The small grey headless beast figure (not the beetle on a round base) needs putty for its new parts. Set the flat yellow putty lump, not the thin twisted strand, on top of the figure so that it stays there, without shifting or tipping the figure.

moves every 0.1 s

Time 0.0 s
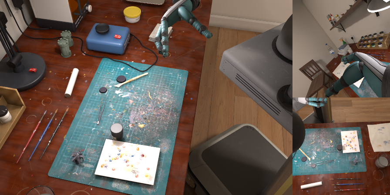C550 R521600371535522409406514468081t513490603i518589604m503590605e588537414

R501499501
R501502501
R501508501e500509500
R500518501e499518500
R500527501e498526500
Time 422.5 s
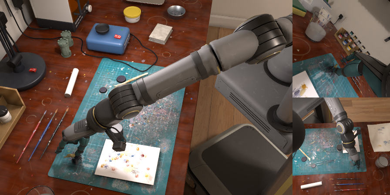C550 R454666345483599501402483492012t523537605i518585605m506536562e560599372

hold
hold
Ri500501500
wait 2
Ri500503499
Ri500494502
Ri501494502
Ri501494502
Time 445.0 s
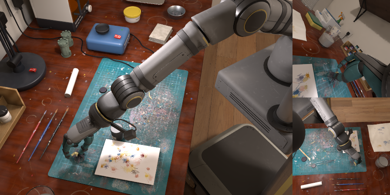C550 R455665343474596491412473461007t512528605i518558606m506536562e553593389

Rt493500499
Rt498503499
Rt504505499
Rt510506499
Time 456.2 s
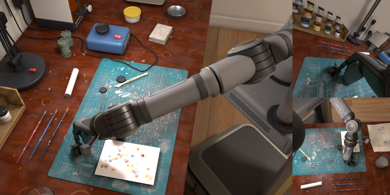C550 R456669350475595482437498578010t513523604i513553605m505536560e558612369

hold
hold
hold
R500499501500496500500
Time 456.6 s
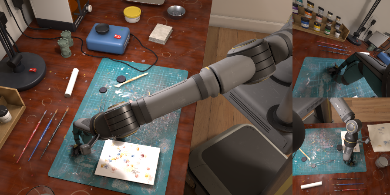C550 R456669350475595482437498578010t513523604i513554605m506536559e558612369

R500499501500491500500
R500498500500487500500
R500498499500484500500
R500498499500482500500
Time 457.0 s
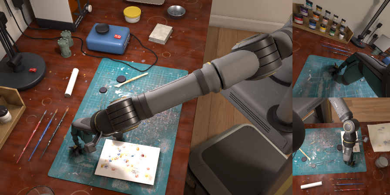C550 R456669349478595479427498569010t513523604i513554605m506536559e560608368

R499499499500481500500
R499499499500479500500
R498499498500478500500
R499499498499477500500
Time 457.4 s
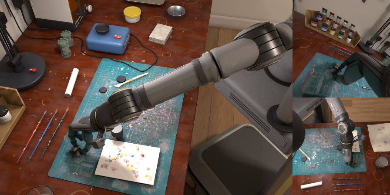C550 R456669348483595475414498550009t513523604i513554605m506536559e560602370

R499499498499476500500
R498499498499476500500
R498498497500475500500
R498498497500475500500
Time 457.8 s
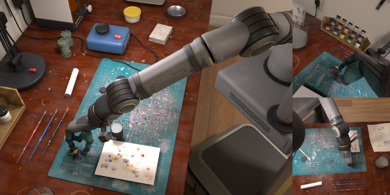C550 R455669347491595471403499526009t513523604i513554605m506536559e557598377

R498498497500475500500
R498498498499476500500
R498497498499477501500
R498497498499477501500
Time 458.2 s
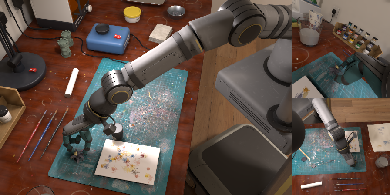C550 R455669346499595470400499500009t513523604i513554605m506536559e552598386

R498498498499478501500
R498499498499480500500
R499499499499481500500
R499499500499483500500
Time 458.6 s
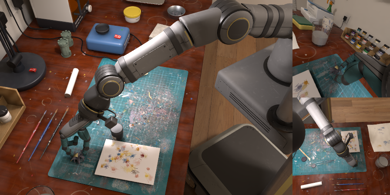C550 R455669345505595470402498478009t513523604i513554605m506536559e548602393

R499499500500485500500
R499499500500490500500
hold
hold
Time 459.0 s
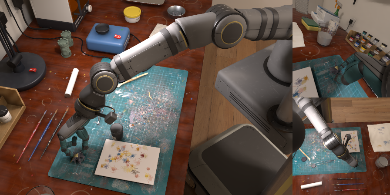C550 R454669345508595471405498468009t513523604i513554605m506536559e547608395

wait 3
R501500502
hold
hold
R500499501
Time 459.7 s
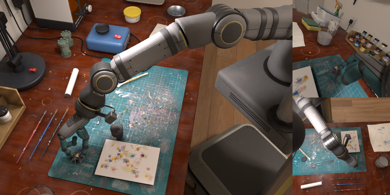C550 R454669345509595471405498467009t513523604i513554605m506536559e547608395

hold
hold
hold
hold
Rt500500499i501500500
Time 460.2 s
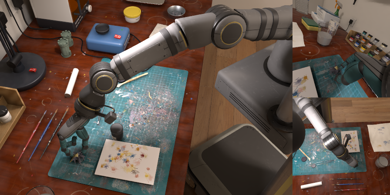C550 R454669345509595471405498467009t513523604i513554605m506536559e546608395

Rt500497500i500504500m500500502
Rt500495500i500506500
Ri500506500
Ri500504500m500500502
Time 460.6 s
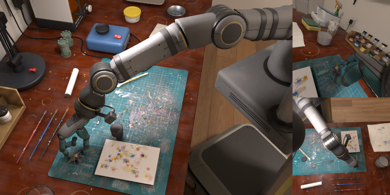C550 R454669345509595471405498467016t513519604i513559605m506536561e546608395

hold
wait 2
R500499501
R499498502
hold
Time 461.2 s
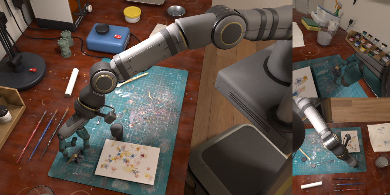C550 R454669345509595471405498467018t513518604i513561605m506536563e546608395

R498498502
hold
hold
hold
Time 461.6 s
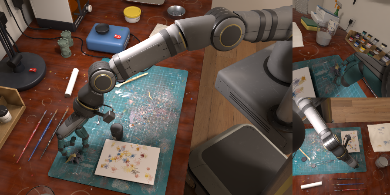C550 R453669345509595471405498467018t513518604i513561605m506536563e546610395

hold
hold
R501498501500501499500
R502497501500502498500
R502496501500503498500
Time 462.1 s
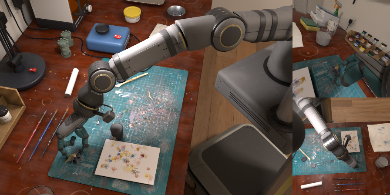C550 R453668345509595471405499468018t513518604i513561605m506536563e546610395

R502496500501503497500
R502496500501504497500
R502497500501504497500
R502496500501504497500
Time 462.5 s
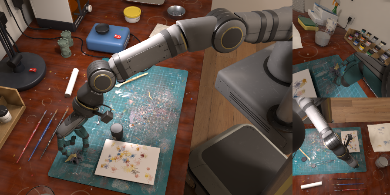C550 R454668345511595471404503472018t513518604i513561605m506536563e547609394

hold
R501497501500502498500
R501498501
hold
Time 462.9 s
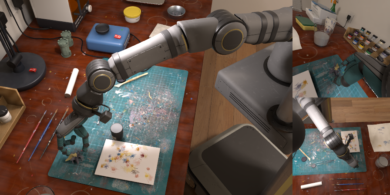C550 R454667345512595471403505475018t513518604i513561605m506536563e547610393

hold
hold
R499499500499501500500t500505500i500496500
R498499500499502500500
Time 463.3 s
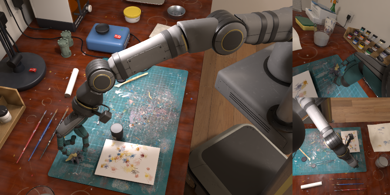C550 R454667345513595471403505475017t513519604i513560605m506536563e547610393

R497498500498503500500
R497498500t500503500i500496500
R497498501498502500500i500498500m500500499
R498499501t499500500i500499500m499500500
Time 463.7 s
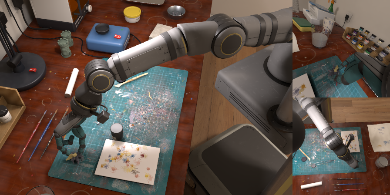C550 R453666345512594469403505477010t513524604i513555605m506536562e547613392

R499499501498501500500t500501500i500499500
Rt500505499i500495499m500500499
Rt500501500i500499500m501500500
Rt500504499i500496499m500500499
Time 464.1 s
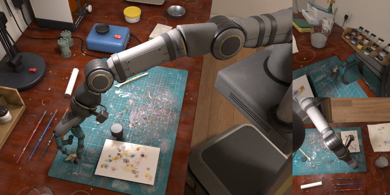C550 R452666344512594468403505478006t513526604i513553605m505536562e546614392

Rt500498501i500502501m500500501
hold
hold
Rt500499500
